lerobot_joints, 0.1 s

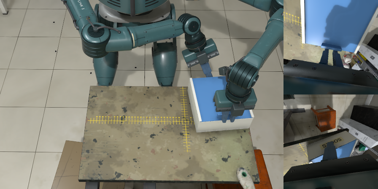R joints 84 -19 -95 91 -124 72 -72, 309 265 59, 31 41 -86, -21 91 36, 0. L joints 96 53 -98 92 -87 87 -138, 500 298 84, 1 1 -100, -8 100 0, 14. Torso joints 250. Base. Camera 1075 28 994, -59 0 -81, 0 100 0
{"right_j1.pos": 83.6, "right_j2.pos": -19.5, "right_j3.pos": -95.5, "right_j4.pos": 91.2, "right_j5.pos": -123.6, "right_j6.pos": 71.6, "right_j7.pos": -72.3, "right_grip.pos": 0, "left_j1.pos": 96.0, "left_j2.pos": 53.2, "left_j3.pos": -98.0, "left_j4.pos": 91.6, "left_j5.pos": -87.0, "left_j6.pos": 86.6, "left_j7.pos": -137.6, "left_grip.pos": 13, "t1.pos": 250.3, "forward.pos": 0.0, "left.pos": 0.0, "turn_left.pos": 0.0}

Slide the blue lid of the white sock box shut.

{"right_j1.pos": 83.7, "right_j2.pos": -19.4, "right_j3.pos": -95.5, "right_j4.pos": 90.9, "right_j5.pos": -123.9, "right_j6.pos": 71.6, "right_j7.pos": -72.3, "right_grip.pos": 0, "left_j1.pos": 96.0, "left_j2.pos": 53.9, "left_j3.pos": -98.0, "left_j4.pos": 92.9, "left_j5.pos": -86.8, "left_j6.pos": 86.9, "left_j7.pos": -137.1, "left_grip.pos": 13, "t1.pos": 250.3, "forward.pos": -0.1, "left.pos": 0.0, "turn_left.pos": 0.0}
